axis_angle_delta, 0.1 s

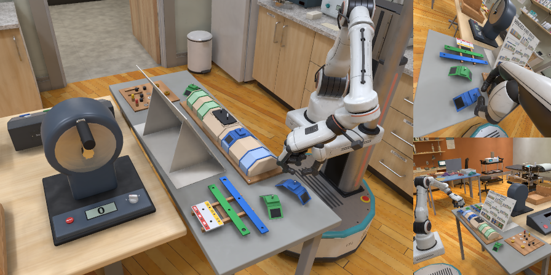R 484 365 71, -1 1 -100, 82 -57 -1, 4, tips 25 48 155, 26 85 157, 9 61 105, -14 57 94, -30 55 85. Base. Camera 1107 1013 825, -34 -73 -59, -91 41 2

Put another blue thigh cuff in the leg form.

position: 0.2 0.1 -0.6; gripper: 0.4; thumb: 0.0 0.0 0.0; index: 0.0 0.0 -0.1; middle: 0.0 0.0 0.0; ring: 0.0 0.0 -0.1; little: 0.1 0.0 -0.1
base: 0.0 0.0 0.0
